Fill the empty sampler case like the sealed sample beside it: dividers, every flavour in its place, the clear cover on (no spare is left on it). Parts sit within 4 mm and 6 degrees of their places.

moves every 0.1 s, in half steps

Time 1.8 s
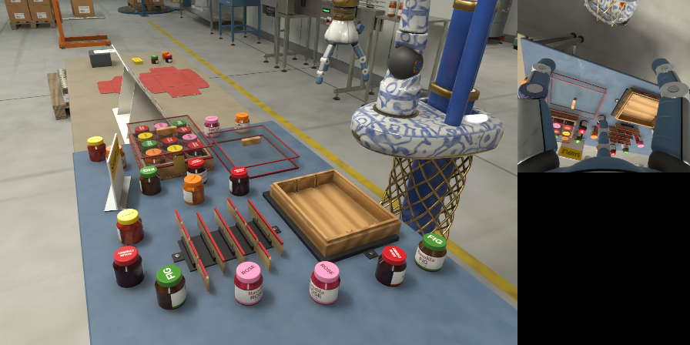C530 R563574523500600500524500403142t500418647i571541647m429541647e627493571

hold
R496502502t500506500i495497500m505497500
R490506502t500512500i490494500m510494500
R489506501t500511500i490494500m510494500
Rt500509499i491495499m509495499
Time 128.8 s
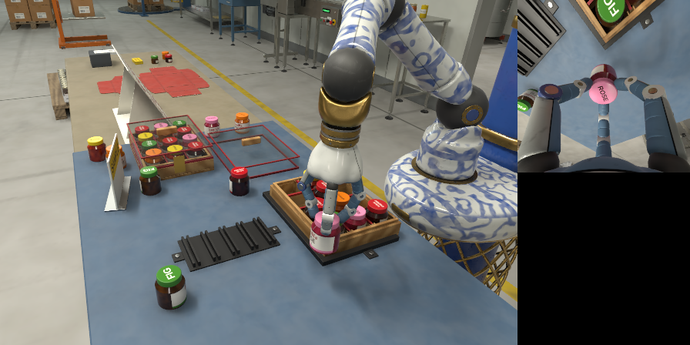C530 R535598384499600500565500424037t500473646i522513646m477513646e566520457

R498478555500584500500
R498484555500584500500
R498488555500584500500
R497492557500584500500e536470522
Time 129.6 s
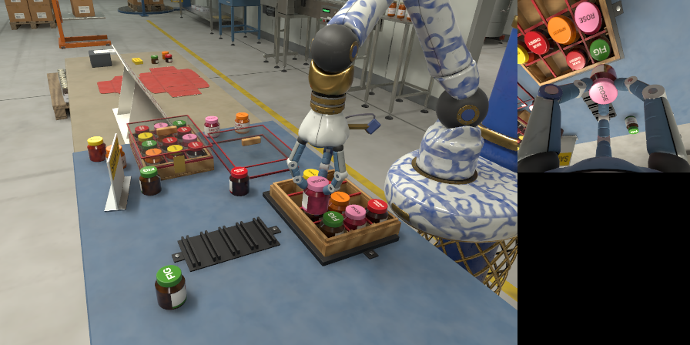C530 R534595408499600500449499414037t500473646i522513646m477513646e584505466

R498500555500584500500
R498500555500584500500
R500500554501582499500
R498502555501582499500e526488507
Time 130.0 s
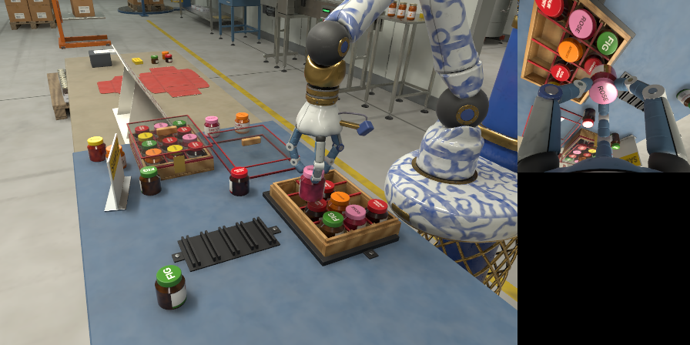C530 R534595420500600500408500460037t500473646i522513646m477513646e592501467

R498502555500582500500e524490509
R498504555500584500500
R500508554500582500500
R497518551500578500500
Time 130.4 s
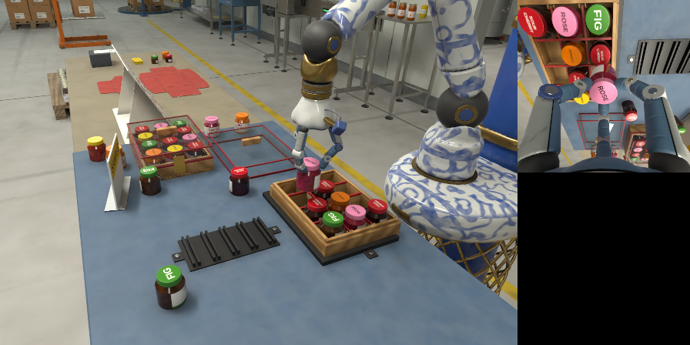C530 R533597432500600500402500520037t500473646i522513646m477513646e596499468

R498528544500568500500
R500536527501540501500
R502540510501514501500
R500528500
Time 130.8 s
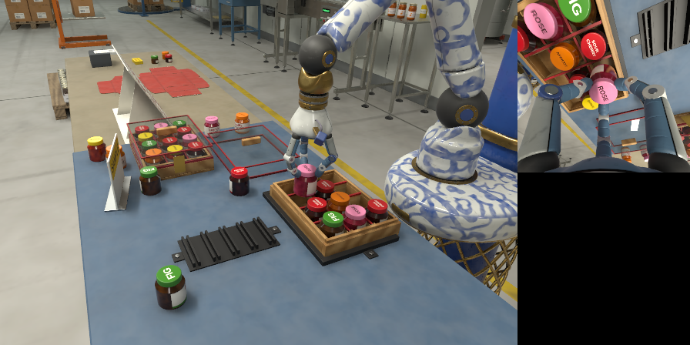C530 R533605436499600500410500544037t500473646i522513646m477513646e595499468

R500516500
hold
hold
hold
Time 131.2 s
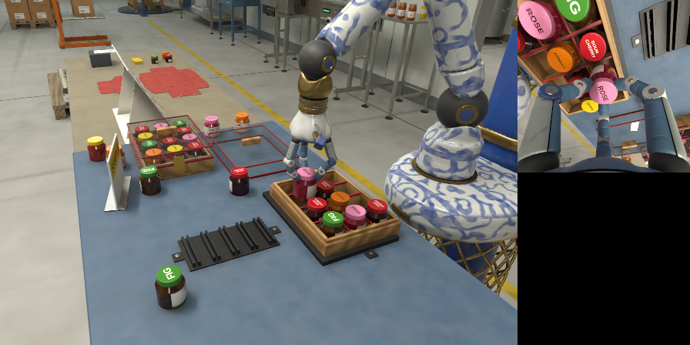C530 R533606437499600500410499544037t500473646i522513646m477513646e594500468

R497510500497498497500
R494522500497498494500
R494532500
R499534499
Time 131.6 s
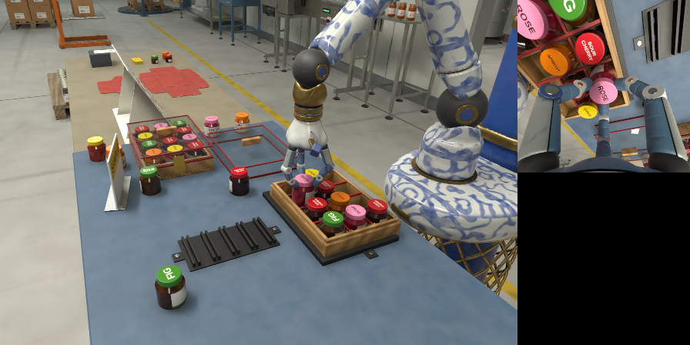C530 R532612436502600499410502543037t500473646i522513646m477513646e590502469

R503536500
R501534501
R500524500
R501512499
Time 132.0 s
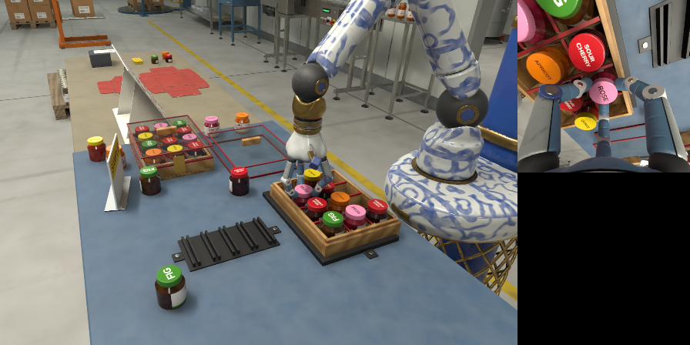C530 R532618436502600499410502543037t500473646i522513646m477513646e586504469

R500504500
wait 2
Rt500511496i487492495m513491494
R500498500t500504499i496497499m505497499
R500494500t500499500i501500500m499500500
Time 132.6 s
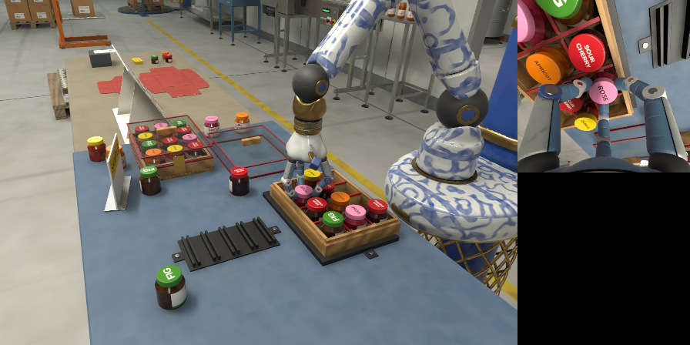C530 R532618436502600499410502543038t500472647i523513646m477513647e586504469

R499488501t500499500i501501500m499501500
R493472505497504500500t500498499i501501499m499501499
R480458507496510502500t500498500i502501500m499501500e515492513
R450462516492526506500t500495500i505503500m495503500
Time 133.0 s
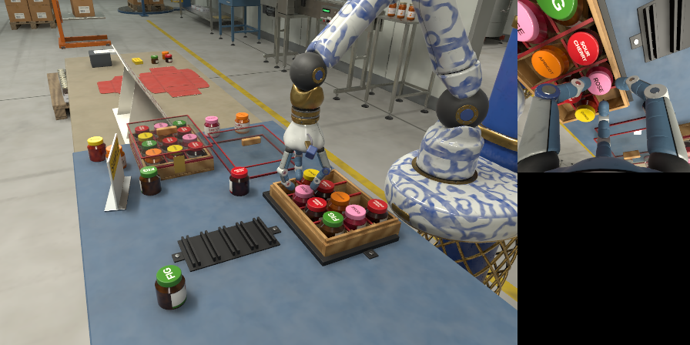C530 R529611437500600496412502548042t500470646i525514646m475514646e588503470

R416472529488542510500t500493500i507504500m493504500
R397482536485550513500i506504500
R393488537484552515500t500497500m496502500
R390490538485554519500
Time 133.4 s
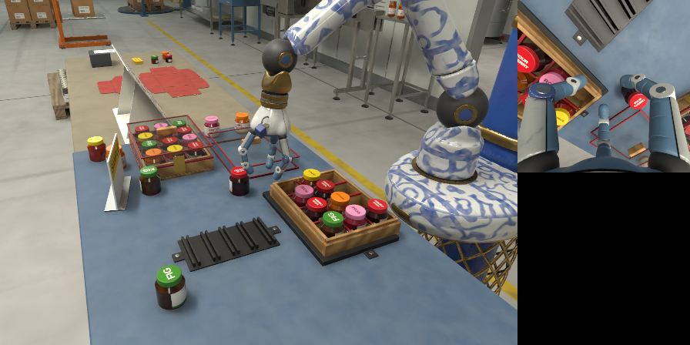C530 R507608444488598487436502577056t500463646i531518646m469518646e583506474

R391492536490556520500
R393494535491556522500
R393494535493554523500
R391492536494554524500
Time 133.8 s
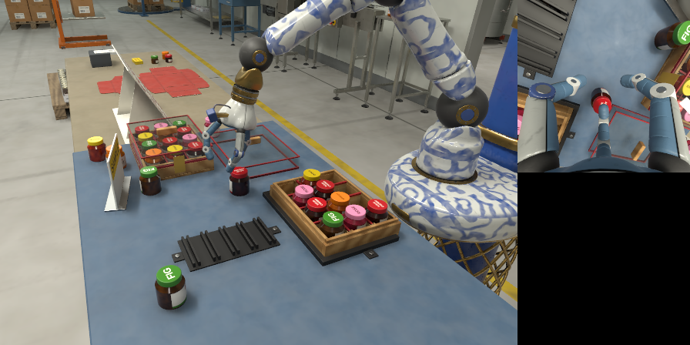C530 R483606452469595489471502596057t500463646i531518646m468518646e575511473

R390492535497554524500
R391494533500554524500
R390494532501556525500e453546457
R388494531504556525500e447558449
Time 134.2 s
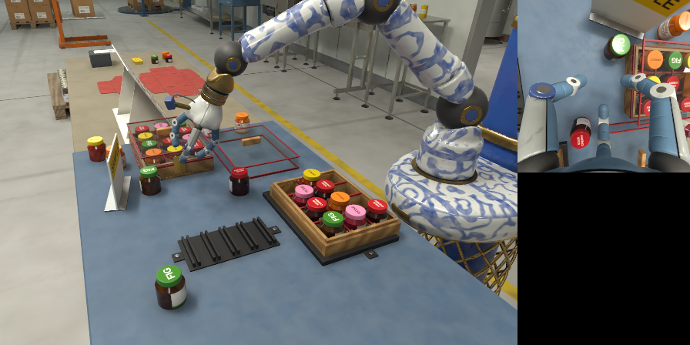C530 R459605460454588504511501599057t500463646i531518646m468518646e566520467

R391496530508554524500
R401504526508548521500
R420512519508538518500
R454524512505522513500
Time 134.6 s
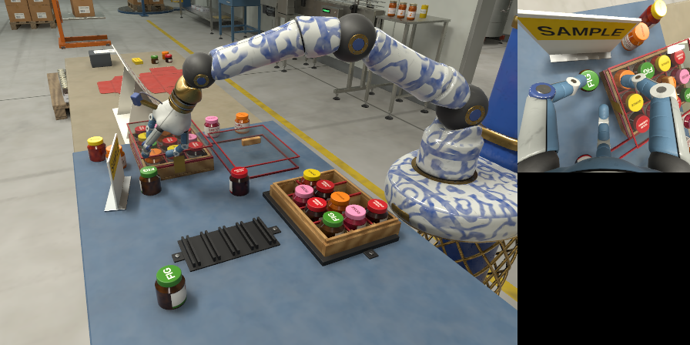C530 R440606465448582523541501591057t500463646i531518646m468518646e554537457

R485532502505508507500
R499526499
R500516500
hold
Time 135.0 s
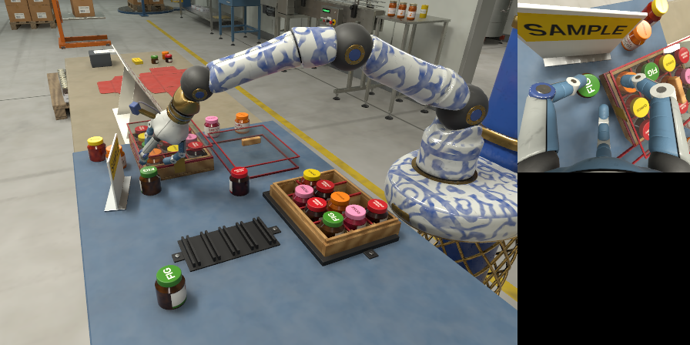C530 R439611466447581525543500590057t500463646i531518646m468518646e552541454

hold
hold
Rt500485501i496498501m504498501
hold
Rt500485501
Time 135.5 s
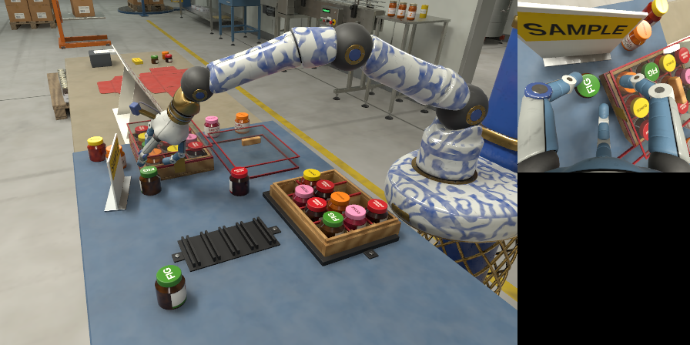C530 R439611466446581525543500590061t500453647i529517647m470517647e552541454

Rt500489499i496498501m504498501
Ri496497501m504498501
Rm505497501
Ri495497500m505497500
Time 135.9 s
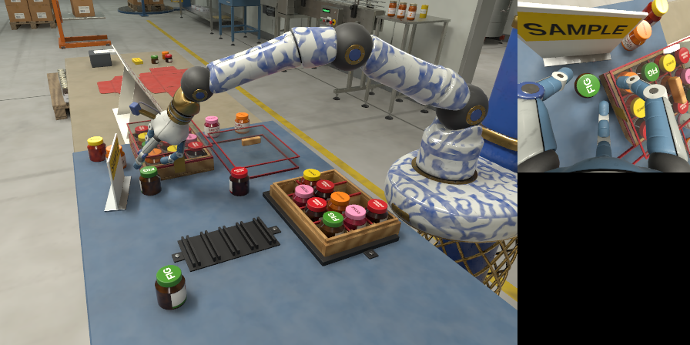C530 R439611466446581525543500590062t500443647i526515648m474515648e552541454

Ri494497500m506496499
R500500500i494497500m507496499
Ri494496499m507496499
Ri494497499
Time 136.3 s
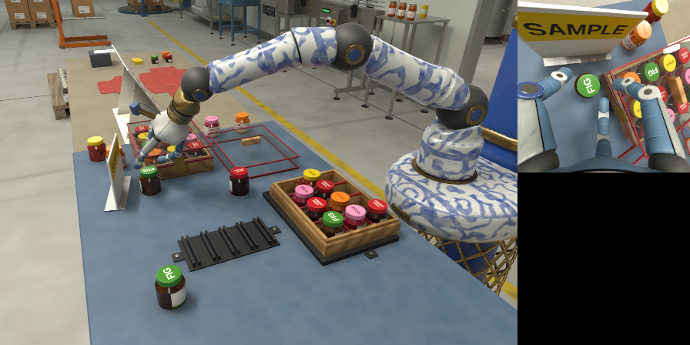C530 R439611466446581525543500590051t500442646i519511648m482510647e552541454

hold
R500502500
R500518500
R500534503
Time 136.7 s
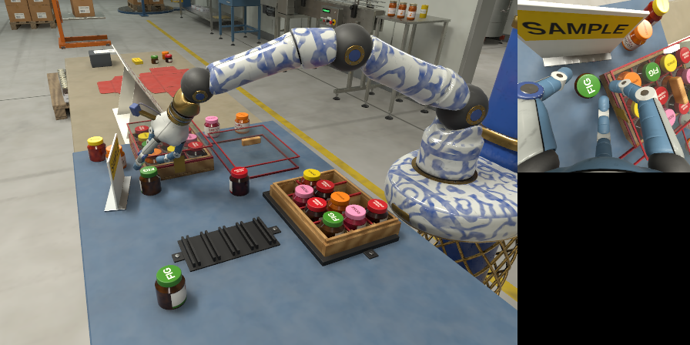C530 R439611466446581525543500590046t500442646i515509647m484509647e552542454

R500538503
R500532503
R501522501
R500512500
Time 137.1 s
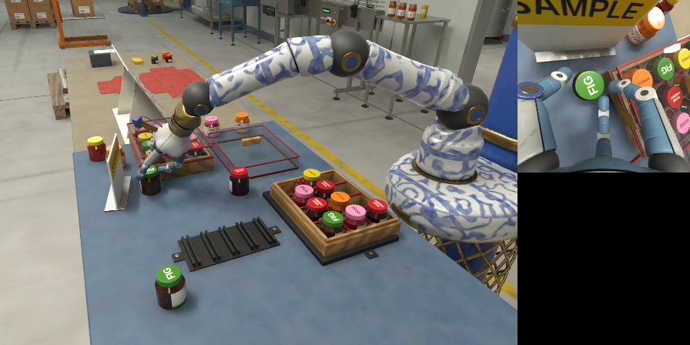C530 R439619466447581525543500590046t500442646i515509647m485509647e551544454

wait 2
R500500500i501499500
hold
Rt500505500i497498500m503498500
Rt500507500i495498500m505497500
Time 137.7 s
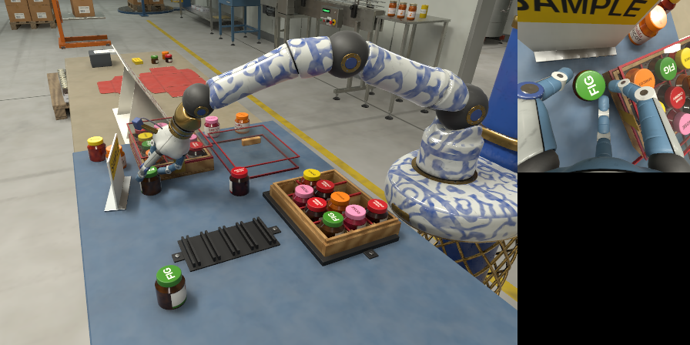C530 R439620466446581525543500590043t500444646i514508647m486508647e550545454

Ri495498500
Rt500505500i495497499m505497499
Rt500505500i495497500m501500499
Rt500501500i495497500
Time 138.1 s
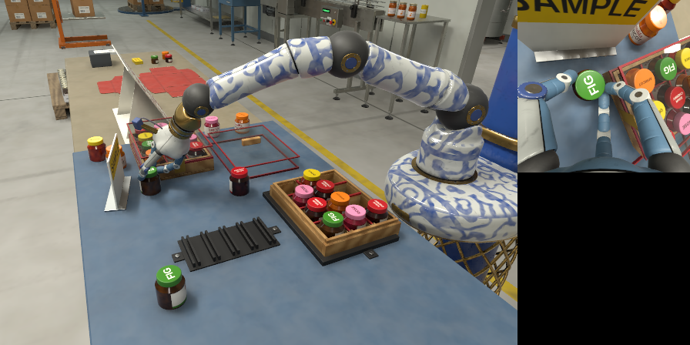C530 R439620466446581525543500590032t500450647i509505647m490506646e550545454

hold
Rt500505500i495497497m505496498
Rt500513498i489493491m514492492
Rt500521497i483489486m520488487
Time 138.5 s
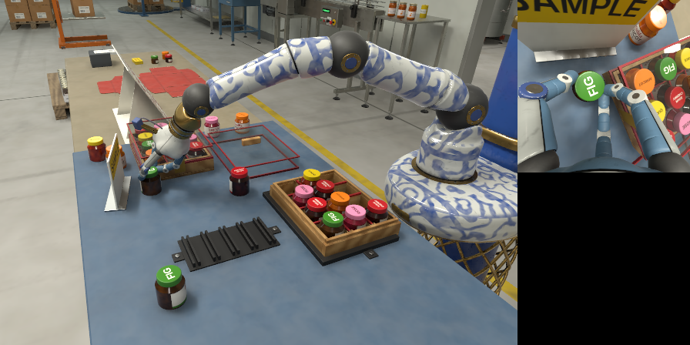C530 R439620466447581525543500590027t500451646i505504645m493505645e550545454

R500494500t500520497i483488486m519489487
R500468500t500520496m519489487
R506440500500494500500i483487487
R524416497499476499500
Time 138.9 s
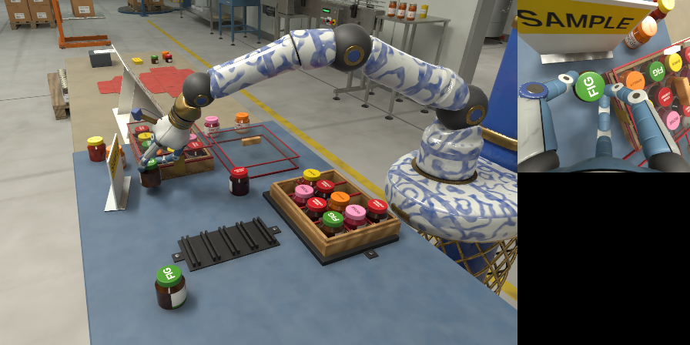C530 R440612466446581523539500592025t500452646i505504645m494504645e552541454

R544406497499456499500
R559422497499440499500
R565450494499432499500e563420603
R566470493499428499500
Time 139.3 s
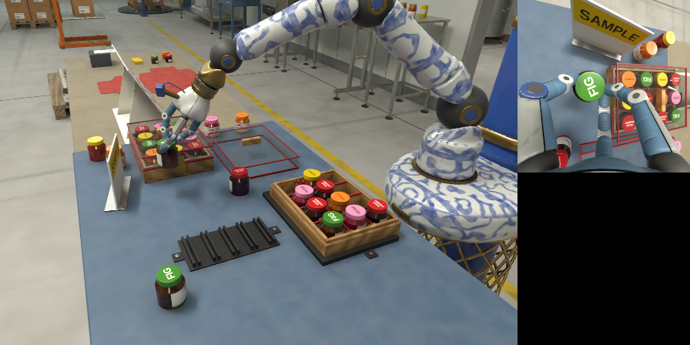C530 R451599464441581502503500600025t500452646i505504646m494505645e564522469

R568478491499426499500
R566486490499426499500
R563490490497426500500
R563494493497426500500
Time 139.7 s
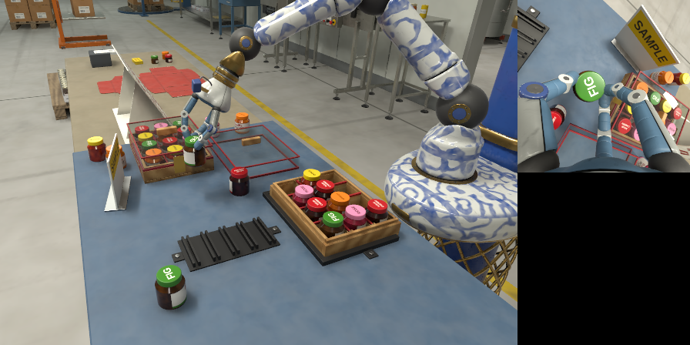C530 R467595461450581469446499584025t500452646i505504646m494505645e573518491

R563496493499426499500e516538593
R562498492499426499500
R562500492497426497500
R563500493497426497500i484486486
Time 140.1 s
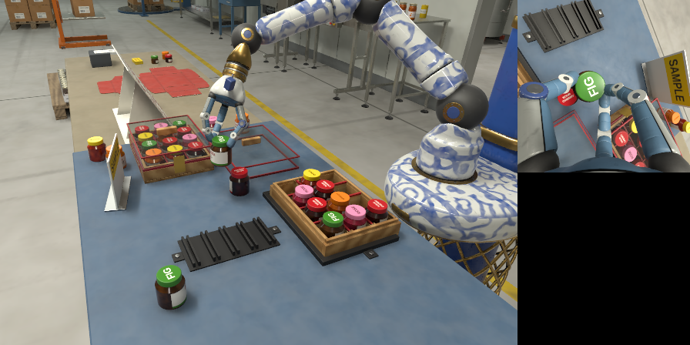C530 R481595459473581448411499545025t500452646i505504646m494505645e575525507

R563500490497426497500
R563500490499426499500
R562500489499426499500
R562500489500426497500
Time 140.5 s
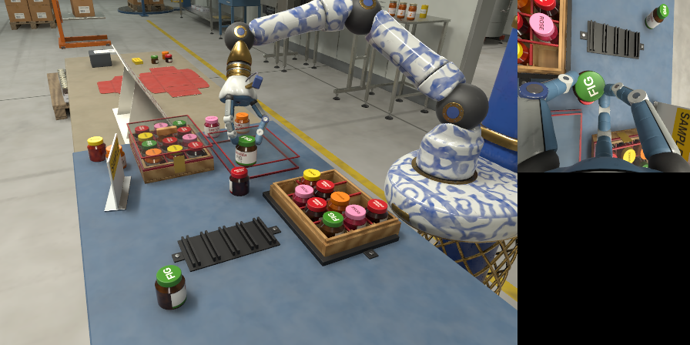C530 R495595457503581442400499493025t500452646i506504645m495504644e572532511

R563500487500426497500e470534494
R563502487500426497500
R563500487500428497500
R563500484500426497500i484486487
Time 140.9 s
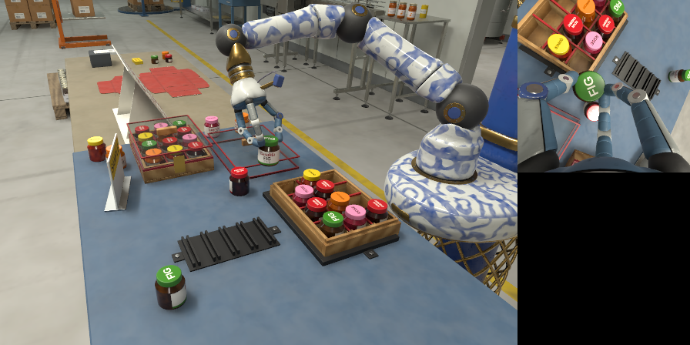C530 R509595454532581451417499443025t500452646i506504645m495504644e567537509

R563500484500426497500
R564500486500426497500
R564500486501428499500e485502478
R564498486501428499500
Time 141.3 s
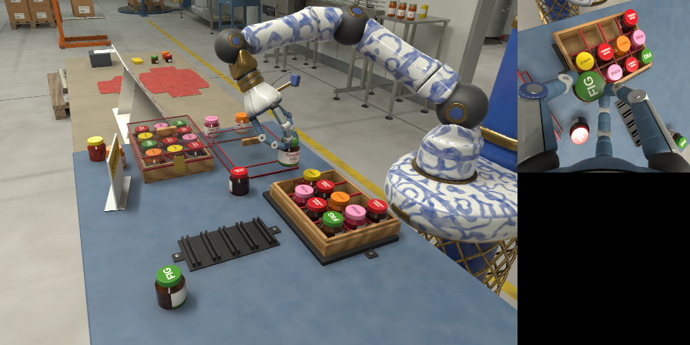C530 R521595452551581472452499412025t500452646i506504645m495504644e563538504

R564500486501426499500
R566500484501426499500
R564498483501428499500
R566498484500428497500e509458460
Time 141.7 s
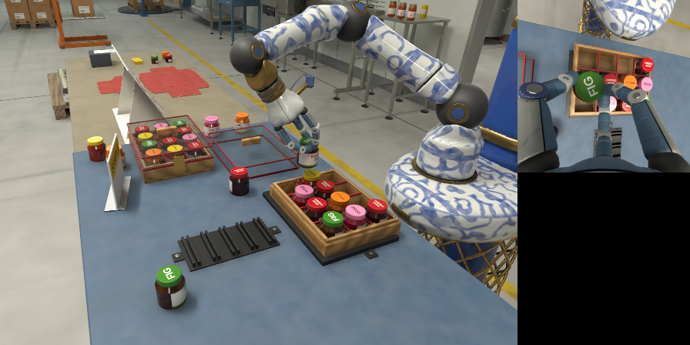C530 R537596450558582506511500401025t500452646i506504645m495504644e562535499

R567498483500428497500e516446455
R567500483500430500500e521448457
R567502486500428500500e522452461
R569504487501428499500
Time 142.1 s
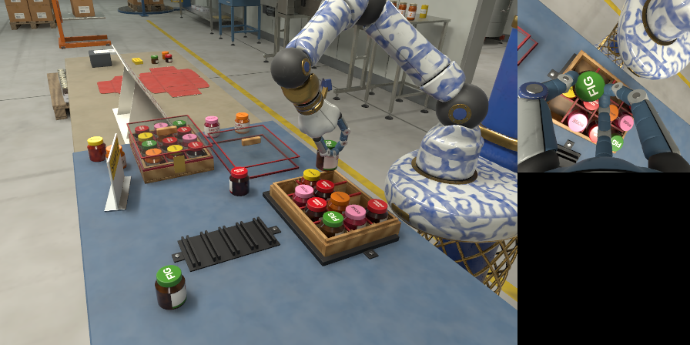C530 R552596447546581535560500420025t500452646i506504645m495504644e567524490

R567506486501430499500i485486488
R563516487500434500500
R555526488500442500500
R535536491500466500500
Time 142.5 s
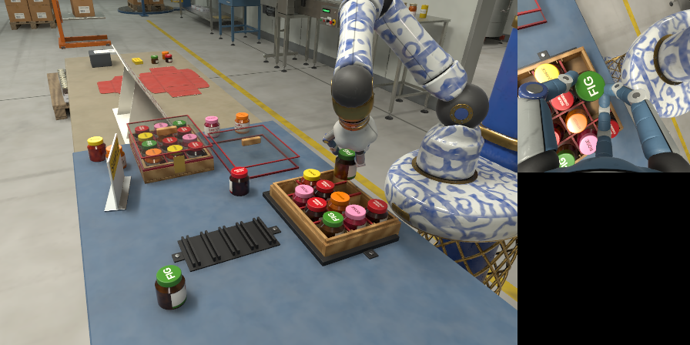C530 R563600446527581552588501452025t500452646i506503646m495504644e569519485

R511540497499488499500
R500528500
R499516501500502500500
hold
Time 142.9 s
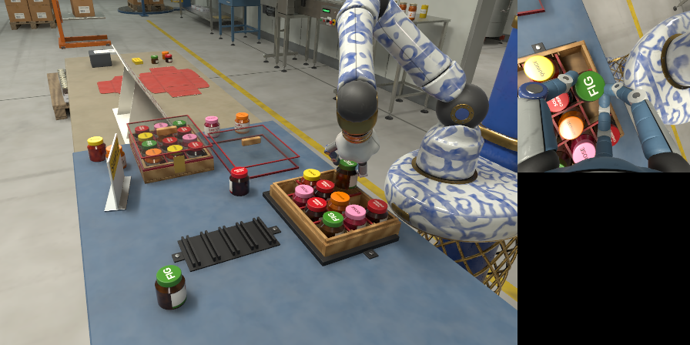C530 R564607445525581553590500457025t500452646i506503646m495504644e566522484

hold
hold
R501510499500500503500
R503522500500500506500e493510499
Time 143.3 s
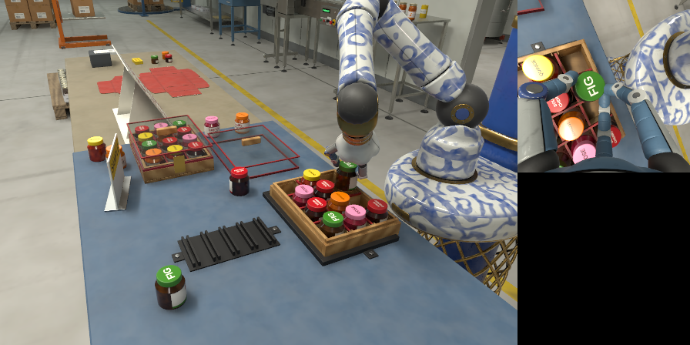C530 R564608445525581553590501456025t500452646i506503646m495504644e566522484

R501530501
R501534501
R500536500
R500534500
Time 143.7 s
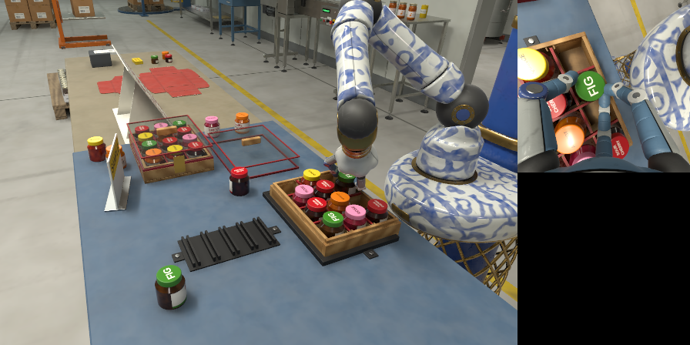C530 R564616446524581553590502456025t500452646i506503646m495504644e563526483

R500524500
R500512500
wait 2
Rt500515498i488490492m513492492
Rt500505500i496496498m504497498
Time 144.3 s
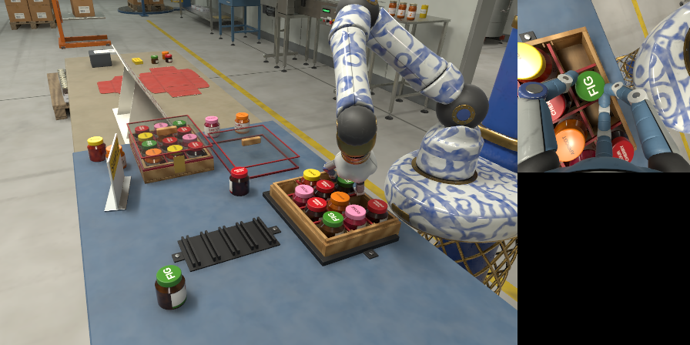C530 R564619445523582553590503456026t500451646i507503646m495504645e561528482

R500498500t500499500i501500500m499500500
R500496500t500499500i501500500m499501500
R500492500t500499499i501501499m499501499
R500488500t500499500i502501499m498501499
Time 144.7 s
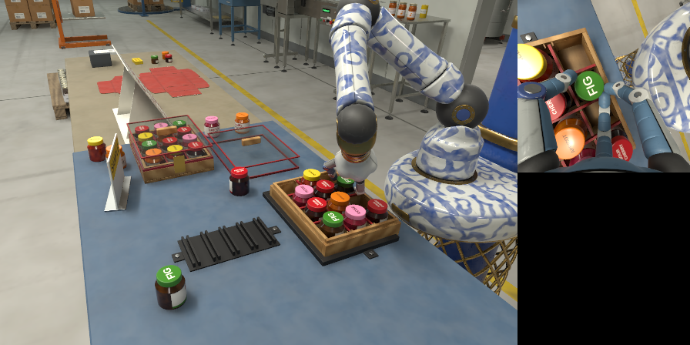C530 R564617445523582553590503456030t500448646i508504646m493505645e562527482

R500474500t500495500i506503500m494503500
R500456500t500489500i516509500m482509501e517480508
R501444501t500485500i525515501m473515502e523474510
R501444501i527516501m470516502e526474507
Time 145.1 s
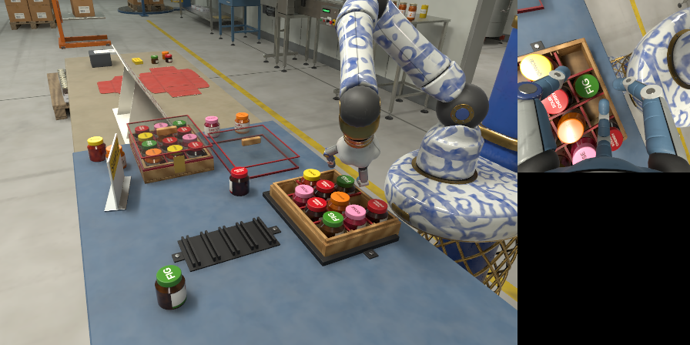C530 R565609446523582553590503456057t500439646i521511646m480512646e565523484

R500458500t500496500i522513500e519482503
R500478500t500501500
R500492500t500504501m495503500
Rt500504500
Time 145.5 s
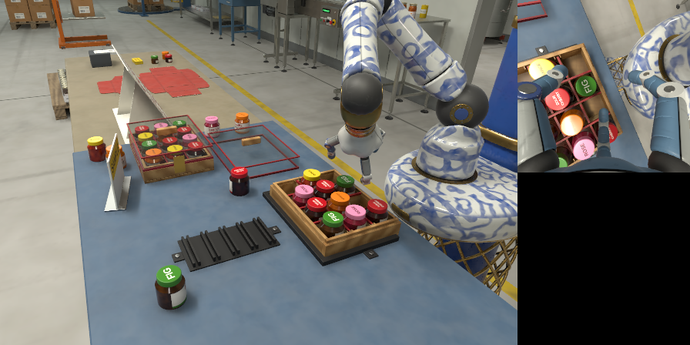C530 R565604446523582553590503456091t500436647i542524646m459524647e568520485

Rt500505500
Rt500505500
Rt500504500
Rt500504500
Rt500504500
Rt500505500
Rt500505500 B500499500
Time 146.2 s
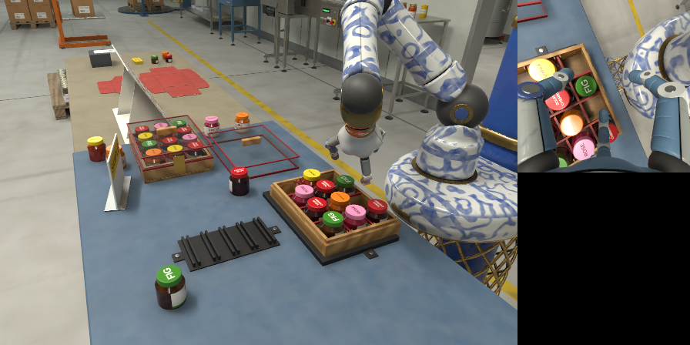C530 R565604446523582553590503456086t500445647i543524646m458524647e568520485

Rt500505500 B500494500
Rt500505500 B500487500
B500480500
B500473500
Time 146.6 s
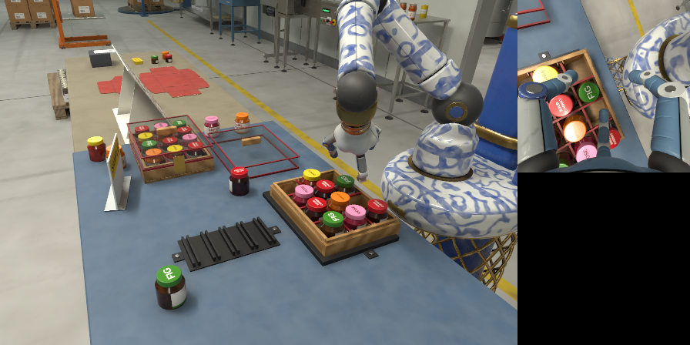C530 R563604450523582553590503456082t500450647i543524646m458524647e566520489

B500466500
B500460499
B499456499
B499451500
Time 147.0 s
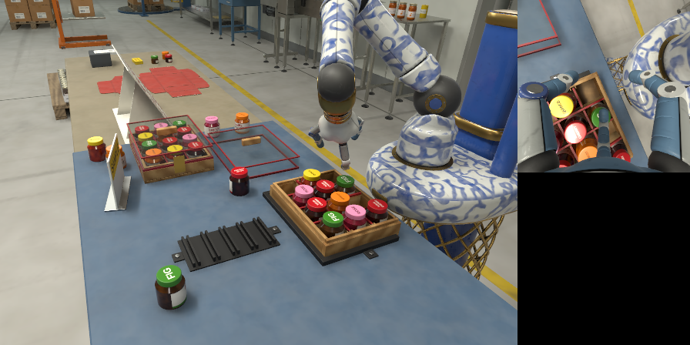C530 R556604465523582553590503456082t500451647i543524646m458524647e559520504

B500447500
B500444499
B500443499
B499441500
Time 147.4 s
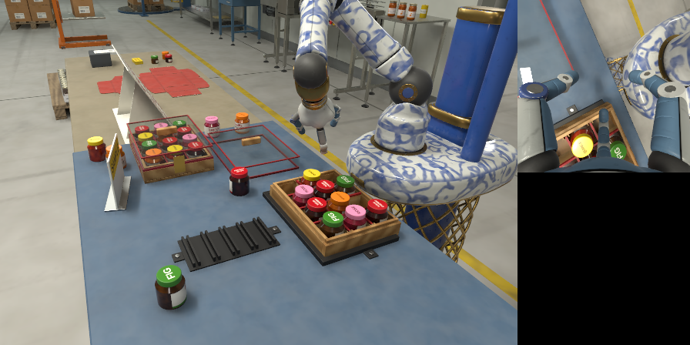C530 R546604487523582553590503456082t500451647i543524646m458524647e550520526

B499440500
B500440499
B500442499
B500445500
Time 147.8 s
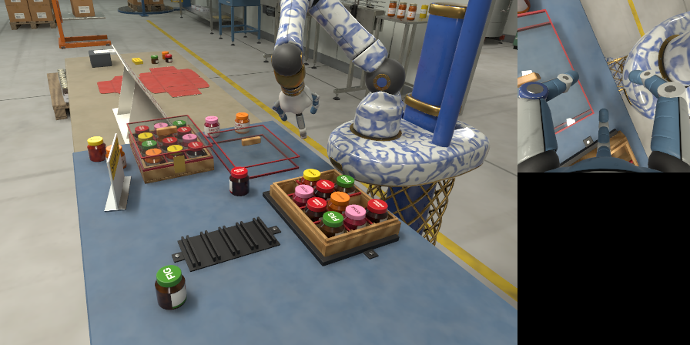C530 R535604510524582553590503456082t500451647i543524646m458524647e539520549

B500447500
B500451500
B499456499
B499462499
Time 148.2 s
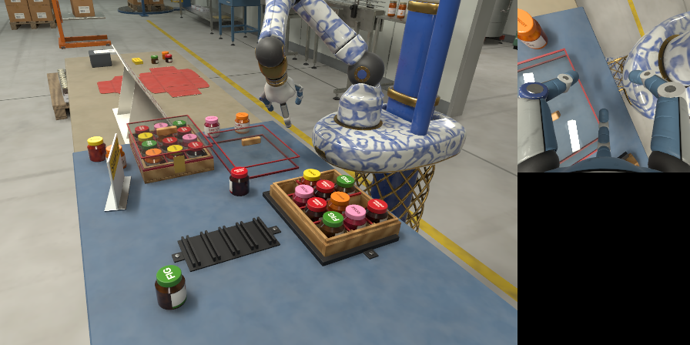C530 R528604527524582553590503456082t500451647i543524646m458524647e531520568

B500468500
B500474500
B500481500
B500488500
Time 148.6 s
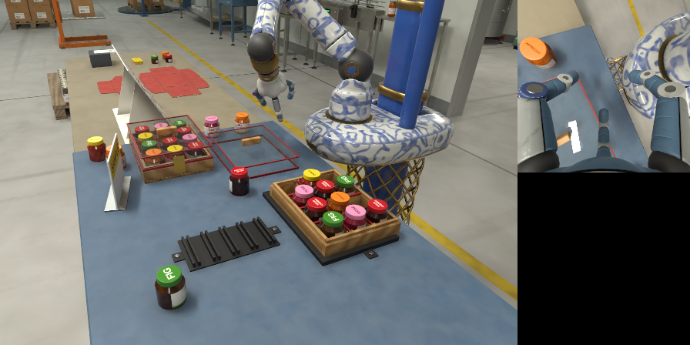C530 R522604539524582553590503456082t500451647i543524646m458524647e526520579

hold
hold
hold
hold
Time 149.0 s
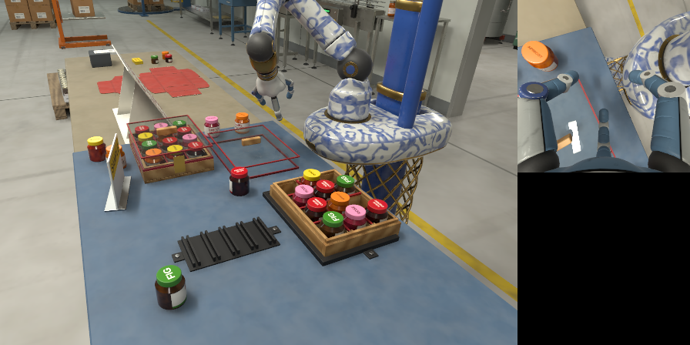C530 R522604541524582553590503456082t500451647i543524646m458524647e525520580

hold
R493498505496520502500t500506500i495497500m505497500
R485498511493540505500t500511500i490495500m510494500
R480498517490556508500t500503499i496498500m504498499
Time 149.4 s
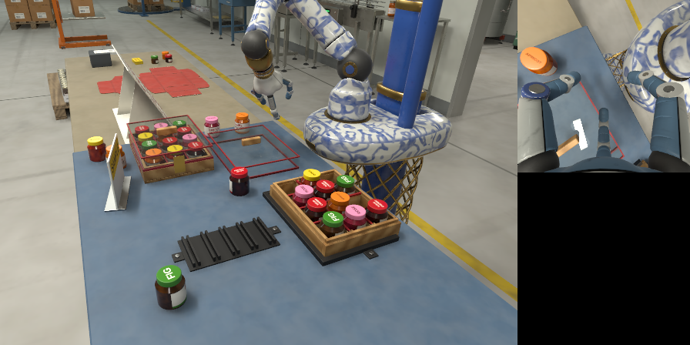C530 R520603542529583547583503444073t500456647i539522646m462522647e527520583

R477498517489566509500t500509498i488494498m511493497
R475498518491572510500t500503500i498499500m503498500e532492548
R475498521492574512500t500504501i497498501e536490546
R475498521494574513500t500503500i496497500m504498500e544484540
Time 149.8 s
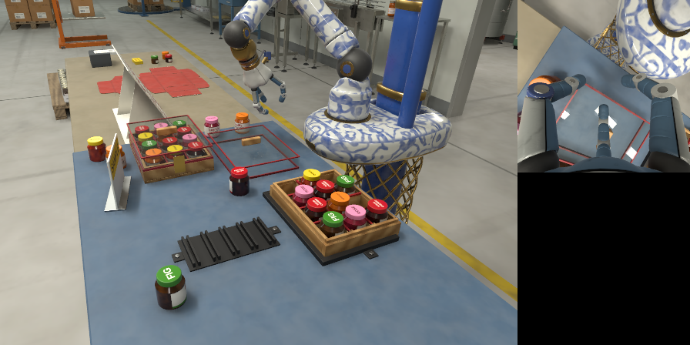C530 R515603545541588522544502410059t500462646i533519646m468518646e534518592

R477498519495574514500t500510497i486491496m514492496e551480533
R477500519498576517500t500501500i499500500m499500500e553476524
R477500519499576516500t500498501i504502501e556472519
R477498519502576515500m492505502e556470507
